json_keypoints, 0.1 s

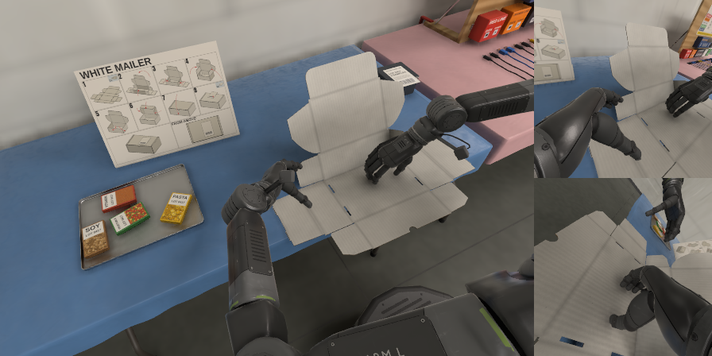R 437 15 778, 11 0 -99, 9 100 1, 59, tips 15 10 124, 21 83 126, 4 84 125, -12 85 122, -28 87 109. L 462 278 862, -11 -70 -70, -96 25 -9, 96, tips 15 9 124, 21 -103 125, 4 -105 125, -13 -105 122, -28 -104 103. Base. Camera 68 515 1454, 59 -22 -77, -41 -91 -6
{"right": {"points": [424.2, 14.0, 897.2, 433.4, -24.8, 777.4, 440.4, 53.9, 778.5], "thumb": [15.1, 9.9, 124.3], "index": [21.0, 83.4, 125.7], "middle": [4.0, 84.3, 125.0], "ring": [-12.3, 85.0, 121.8], "little": [-28.1, 87.4, 108.7]}, "left": {"points": [475.6, 362.7, 945.9, 406.0, 292.7, 856.3, 517.8, 263.8, 867.2], "thumb": [15.2, 9.4, 123.8], "index": [21.2, -102.7, 124.9], "middle": [3.9, -105.3, 125.1], "ring": [-12.8, -105.4, 121.8], "little": [-28.4, -103.9, 102.5]}, "base": [0.0, 0.0, 0.000]}

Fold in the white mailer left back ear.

{"right": {"points": [423.5, 14.6, 889.6, 431.9, -27.5, 770.3, 439.2, 53.9, 770.1], "thumb": [15.0, 9.5, 124.7], "index": [22.0, 89.4, 125.7], "middle": [4.0, 84.2, 125.0], "ring": [-12.3, 85.2, 121.8], "little": [-28.0, 87.5, 108.6]}, "left": {"points": [516.3, 366.7, 928.4, 457.3, 284.3, 844.9, 562.2, 268.4, 854.5], "thumb": [15.2, 3.4, 123.8], "index": [21.3, -96.5, 125.0], "middle": [3.9, -100.3, 125.1], "ring": [-12.9, -101.5, 121.3], "little": [-27.8, -101.3, 103.7]}, "base": [0.0, 0.1, 0.000]}
